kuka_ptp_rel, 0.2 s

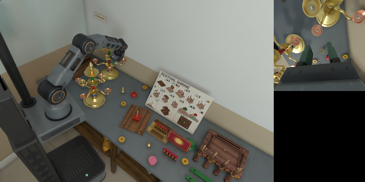R joints -11 45 74 23 61 84, 603 172 1029, -3 34 -94, 99 11 0, 44. Torso joints 575. Base. Camera -87 -790 1879, 51 50 -70, 76 -64 9

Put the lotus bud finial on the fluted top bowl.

PTP_REL {A1 1.02, A2 2.57, A3 0.63, A4 -4.33, A5 -1.52, A6 -6.68}
